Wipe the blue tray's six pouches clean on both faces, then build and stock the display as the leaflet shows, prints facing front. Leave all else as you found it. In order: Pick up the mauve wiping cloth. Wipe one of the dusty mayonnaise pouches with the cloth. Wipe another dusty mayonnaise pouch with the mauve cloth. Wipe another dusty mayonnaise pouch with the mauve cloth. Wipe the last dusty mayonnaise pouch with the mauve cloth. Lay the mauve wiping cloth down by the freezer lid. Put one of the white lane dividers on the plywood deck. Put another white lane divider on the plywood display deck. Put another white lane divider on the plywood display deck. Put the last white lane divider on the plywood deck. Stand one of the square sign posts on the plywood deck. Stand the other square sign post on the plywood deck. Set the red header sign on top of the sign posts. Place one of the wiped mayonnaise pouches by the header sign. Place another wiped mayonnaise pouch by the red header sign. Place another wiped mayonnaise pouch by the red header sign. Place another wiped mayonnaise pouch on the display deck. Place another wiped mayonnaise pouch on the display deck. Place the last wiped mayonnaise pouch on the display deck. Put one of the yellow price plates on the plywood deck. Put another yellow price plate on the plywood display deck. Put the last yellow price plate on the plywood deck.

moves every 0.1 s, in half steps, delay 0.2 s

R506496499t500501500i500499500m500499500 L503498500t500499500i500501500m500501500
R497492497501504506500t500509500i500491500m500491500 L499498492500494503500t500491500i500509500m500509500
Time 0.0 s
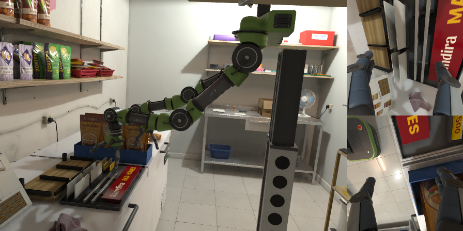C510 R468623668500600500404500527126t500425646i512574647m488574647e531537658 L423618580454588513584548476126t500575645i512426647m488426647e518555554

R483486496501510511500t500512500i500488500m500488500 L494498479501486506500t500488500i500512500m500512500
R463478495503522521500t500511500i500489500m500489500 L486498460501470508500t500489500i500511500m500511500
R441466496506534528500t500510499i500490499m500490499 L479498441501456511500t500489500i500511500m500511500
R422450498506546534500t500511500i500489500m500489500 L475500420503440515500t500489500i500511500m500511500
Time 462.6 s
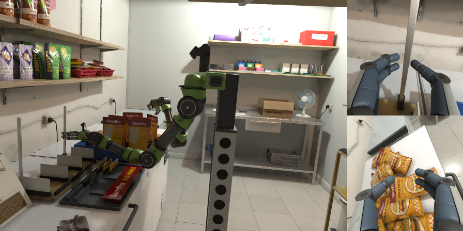C510 R465594836484563576589542483042t500470646i512529647m488529647e521632744 L343611663400500503503499600023t500521645i512480646m488481646e479626617

hold
hold
L529496496
L557492490t500504500i500496500m500495500
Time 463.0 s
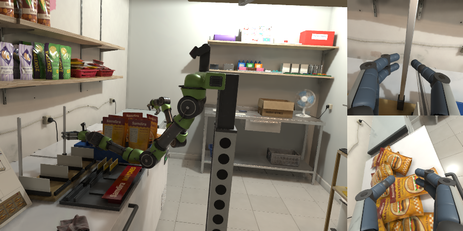C510 R465594836484563576589542483042t500470646i512529647m488529647e521632744 L343611663400500503503499600024t500521646i512480646m488480646e479626617

L588488474502500494500t500513500i500487500m500487500
L602484455505498488500t500520500i500479500m500479500
L586490421510494475500t500525500i500474500m500474500
L561498392515492463500t500527500i500472500m500472500
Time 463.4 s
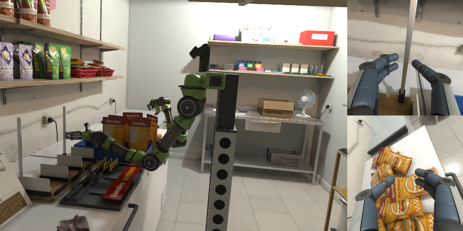C510 R465594836484563576589542483042t500470646i512529647m488529647e521632744 L352610661400501503503499600038t500529646i512473647m488473646e489632614

L540506373520488454500
L535514366521484450500
L540518367522480451500
L547522370522478451500
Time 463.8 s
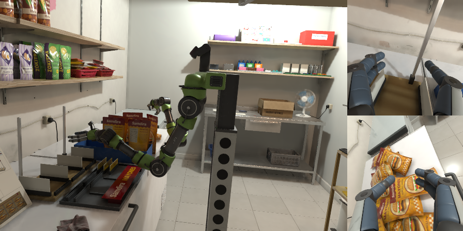C510 R465594836484563576589542483042t500470646i512529647m488529647e521632744 L362610644402522500498490599095t500557646i512444647m488445647e494635608

L555524377521476453500
L561526379521474453500
L567530384521472453500
L573532386521470455500
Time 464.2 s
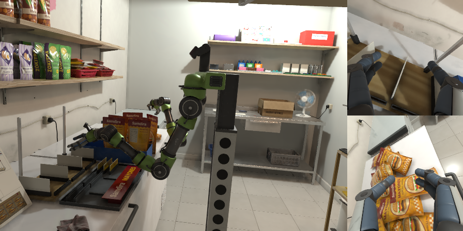C510 R465594836484563576589542483042t500470646i512529647m488529647e521632744 L370615623413548493482481596099t500559646i512442647m488442646e496636603

L581532393523466457500
L587532398523464457500
L590530403522462458500
L595532407522460458500
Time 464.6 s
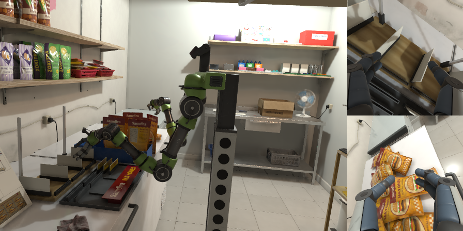C510 R465594836484563576589542483042t500470646i512529647m488529647e521632744 L383621604430570487460476589099t500559646i512442647m488442646e499637599

L601532412523458459500
L604532417525456461500
L609532424523454462500
L613532429525452464500
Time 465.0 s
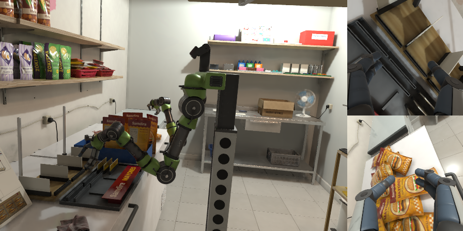C510 R465594836484563576589542483042t500470646i512529647m488529647e521632744 L399627589452586484436478573099t500559646i512442647m488442646e503638596

L617530436525448464500
L620530443526446465500
L622530450526444465500
L618530457525444466500
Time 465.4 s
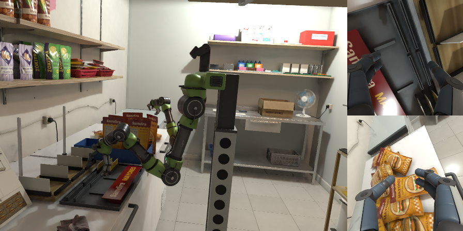C510 R465594836484563576589542483042t500470646i512529647m488529647e521632744 L418632577475596488414485549099t500559646i512442647m488442646e509639594

L600526466521452471500
L576520477516462477500
L547512487510476488500
L524504493505488494500
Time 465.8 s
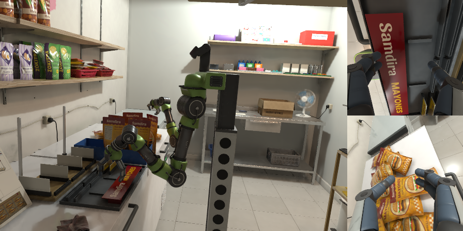C510 R465594836484563576589542483042t500470646i512529647m488529647e521632744 L437637571496600497402496520099t500559646i512442647m488442646e515640594

hold
hold
hold
hold
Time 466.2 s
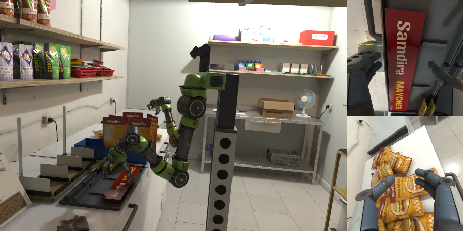C510 R465594836484563576589542483042t500470646i512529647m488529647e521632744 L441638570500600500401500512099t500559646i512442647m488442646e516641594

hold
L500500500
L500502500
hold
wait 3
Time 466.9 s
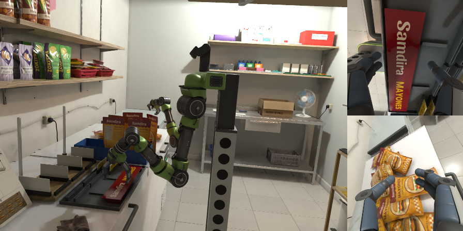C510 R465594836484563576589542483042t500470646i512529647m488529647e521632744 L441639570500600500401500512099t500559646i512442647m488442646e516641594

R503494500 L501494498
R501484498e500486500 L501486498e498486499
R501472498e500474500 L501474498e500474500
R501460498e501460498 L501462498e502460501
R504452498e501452498 L504452498e500452500
R504442498e497446503 L501442498e494446498
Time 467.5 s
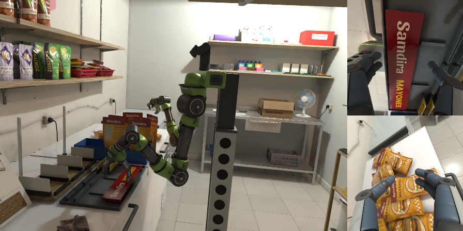C510 R465589836484563576589542483042t500470646i512529647m488529647e520629745 L441634570500600500401500512099t500559646i512442647m488442646e516637594

R504434498e495442506 L501434498e491444495
R501434498e495442506 L501434498e491444495
R501438498e496444505 L503440500e494444498
R501444498e500446500 L503448500e500446500
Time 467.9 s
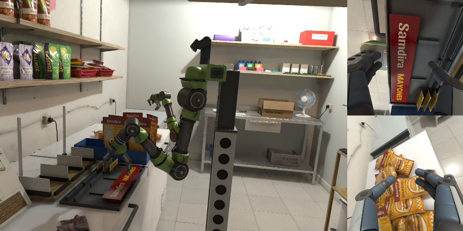C510 R465580836484563576589542483042t500470646i512529647m488529647e520620745 L441625570500600500401500512099t500559646i512442647m488442646e515628594

R503446500e500446500 L503448500e500446500
R503444500e500446500 L501446498e500446500
R503442500e499446502 L501444498e498446499
R501444498e500446500 L501446498e498446499
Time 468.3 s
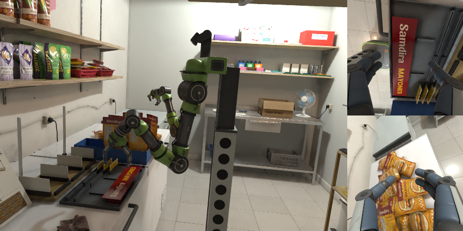C510 R465571836484563576589542483042t500470646i512529647m488529647e520611746 L441616570500600500401500512099t500559646i512442647m488442646e515619594

R501448498e500448497 L503448500e500446500
R501446498e500446500 L503446500e500446500
R503446497e501446498 L503448500e500446500
R504444498e500446500 L501446498e498446499
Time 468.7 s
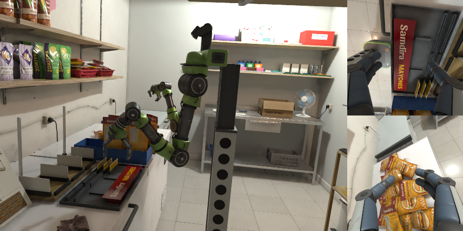C510 R465561836484563576589542483042t500470646i512529647m488529647e520602746 L441605570500600500401500512099t500559646i512442647m488442646e515610594

R504446498e501448498 L503448497e500446500
R503446500e500446500 L503446497e498446499
R501444498e500446500 L501446498e500446500
R501446498e498446499 L503446500e500446500
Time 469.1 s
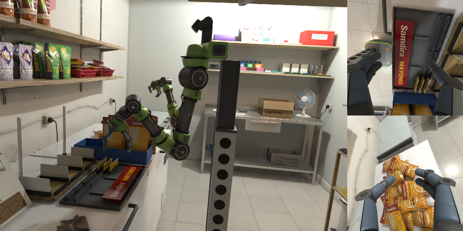C510 R465553836484563576589542483042t500470646i512529647m488529647e520593745 L441598570500600500401500512099t500559646i512442647m488442646e515601594

R501444498e499446502 L503446500e498446499
R501446498e500448500 L503448500e500448500
R503444500e499448502 L501446498e498448499
R504446498e500448500 L501446498e498446499
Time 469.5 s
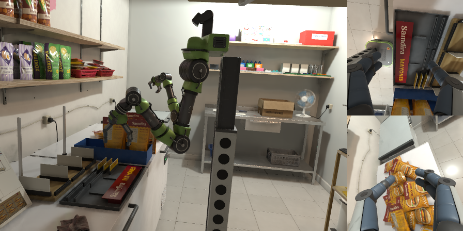C510 R465544836484563576589542483042t500470646i512529647m488529647e520584746 L441589570500600500401500512099t500559646i512442647m488442646e515593594

R504446498e501448498 L501448498e500446500
R503450497e501448496 L503452497e503446503
R501456498e505450491 L504458498e507448504
R501466498e504460493 L504468498e507458504
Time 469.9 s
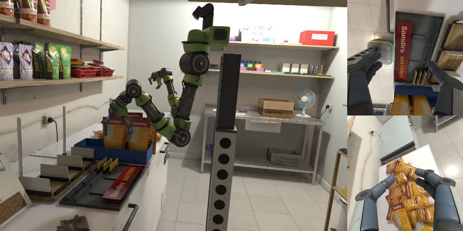C510 R465536836484563576589542483042t500470646i512529647m488529647e520575745 L441580570500600500401500512099t500559646i512442647m488442646e515584594

Re502474494 L503480500e503472503
L501490498
hold
hold
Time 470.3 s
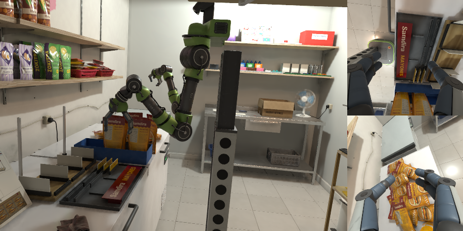C510 R465532836484563576589542483042t500470646i512529647m488529647e521570744 L441576570500600500401500512099t500559646i512442647m488442646e517578595

hold
R504496498 B501492500
B501479500
B501464500
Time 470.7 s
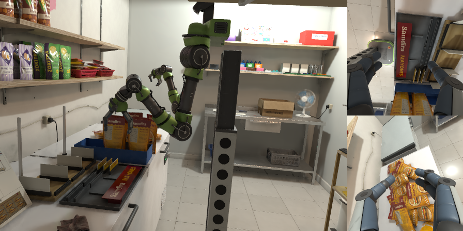C510 R465531836484563576589542483042t500470646i512529647m488529647e521570745 L441576570500600501401500512099t500559646i512442647m488442646e516578596

B501454500
B501450500
B501453501
B501462501
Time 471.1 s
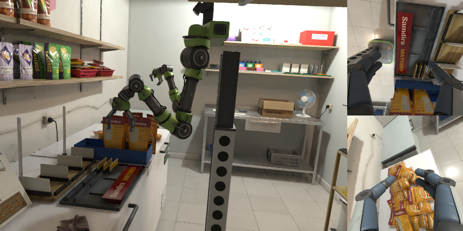C510 R468532859485563576589542483042t500470646i512529647m488529647e523570763 L443576592500600500401500512099t500559646i512442647m488442646e518578614

B501476500
hold
hold
hold
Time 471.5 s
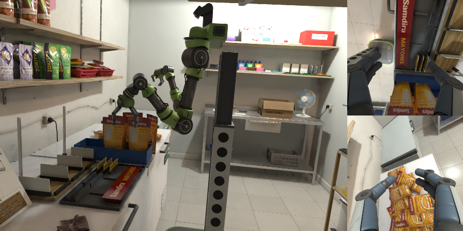C510 R468533868484563576589542483042t500470646i512529647m488529647e523570775 L444576602500600500401500512099t500559646i512442647m488442646e519578625

hold
hold
hold
hold
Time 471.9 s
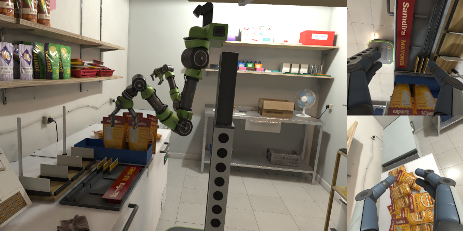C510 R468531864484563576589542483042t500470646i512529647m488529647e523570774 L444576598500600501401500512099t500559646i512442647m488442646e519578624

hold
hold
hold
hold
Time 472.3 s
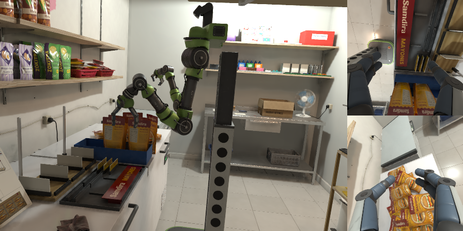C510 R468532866484563576589542483042t500470646i512529647m488529647e523570774 L444576600500600500401500512099t500559646i512442647m488442646e519578625

hold
hold
L503522503
L503550500
